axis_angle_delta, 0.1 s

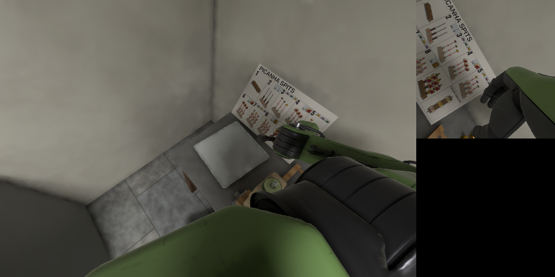R 256 -434 301, -21 -33 -92, 55 -82 17, 40, tips 15 19 124, 23 74 125, 6 74 125, -10 40 66. Base. Camera 111 -27 853, 46 -20 -87, -40 -92 0

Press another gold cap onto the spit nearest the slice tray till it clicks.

position: 0.0 0.1 -1.3; rotation: -0.98 -0.04 -0.19 0.4; gripper: 4.0; thumb: -0.1 0.0 0.0; index: 0.0 0.0 0.0; middle: 0.0 0.0 0.0; ring: 0.0 0.0 0.0
base: 0.0 0.0 0.0
